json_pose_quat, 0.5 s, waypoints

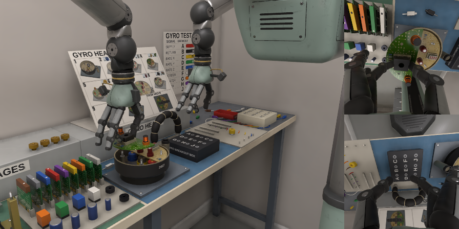R 396 -171 174, 0 0 -100, 4 100 0, 36, tips 0 -28 144, 23 101 130, 0 26 147, -23 101 131. L 432 151 153, 0 -1 -100, -2 -100 1, 28, tips 0 23 144, 23 -77 145, 0 -23 146, -23 -80 145. Base. Camera -134 651 427, 60 -75 -28, -78 -63 0
{"right": {"position": [0.396, -0.171, 0.174], "rotation": [0.000, 0.019, 1.000, -0.002], "gripper": 0.036, "thumb": [0.000, -0.028, 0.144], "index": [0.023, 0.101, 0.130], "middle": [0.000, 0.026, 0.147], "ring": [-0.023, 0.101, 0.131]}, "left": {"position": [0.432, 0.151, 0.153], "rotation": [0.006, 1.000, -0.010, -0.001], "gripper": 0.028, "thumb": [0.000, 0.023, 0.144], "index": [0.023, -0.077, 0.145], "middle": [0.000, -0.023, 0.146], "ring": [-0.023, -0.080, 0.145]}, "base": [0.000, 0.000, 0.000]}

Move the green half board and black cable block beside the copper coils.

{"right": {"position": [0.399, -0.152, 0.174], "rotation": [0.000, 0.019, 1.000, -0.003], "index": [0.023, 0.103, 0.129], "ring": [-0.023, 0.103, 0.128]}, "left": {"position": [0.432, 0.271, 0.175], "rotation": [0.007, 1.000, -0.011, -0.003], "gripper": 0.012, "thumb": [0.000, 0.009, 0.139], "middle": [0.000, -0.001, 0.138]}}
